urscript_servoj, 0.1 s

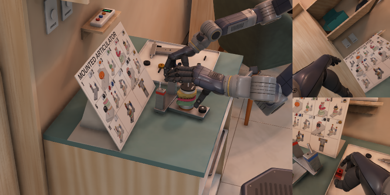R joints 43 49 -88 78 38 -38 59, 590 -79 32, 6 51 -86, 99 -11 0, 28, tips 14 17 124, 15 77 125, 6 43 74, -10 40 66, -21 39 60. L joints 9 38 50 101 45 -94 -57, 532 386 278, 65 -18 -74, -71 19 -68, 96, tips 15 12 123, 21 -106 124, 4 -106 125, -13 -107 122, -28 -104 102. Torso joints 560. Base. Camera 493 1594 1054, 10 -82 -56, -99 -14 3
servoj([0.7450, 0.8480, -1.5274, 1.3657, 0.6713, -0.6631, 1.0275]) # right
rq_move(180) # right
set_thumb([0.014, 0.017, 0.124]) # right
set_index([0.015, 0.077, 0.125]) # right
set_middle([0.006, 0.043, 0.074]) # right
set_ring([-0.010, 0.040, 0.066]) # right
set_little([-0.021, 0.039, 0.060]) # right
servoj([0.1612, 0.6699, 0.8700, 1.7699, 0.7937, -1.6362, -0.9914]) # left
rq_move(0) # left
set_thumb([0.015, 0.012, 0.123]) # left
set_index([0.021, -0.106, 0.124]) # left
set_middle([0.004, -0.106, 0.125]) # left
set_ring([-0.013, -0.107, 0.122]) # left
set_little([-0.028, -0.104, 0.102]) # left
set_torso([0.560])
set_base([0.000, 0.000, 0.0000])

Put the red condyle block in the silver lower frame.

servoj([0.7399, 0.8296, -1.5300, 1.3410, 0.6606, -0.6396, 1.0201]) # right
rq_move(178) # right
set_thumb([0.015, 0.017, 0.124]) # right
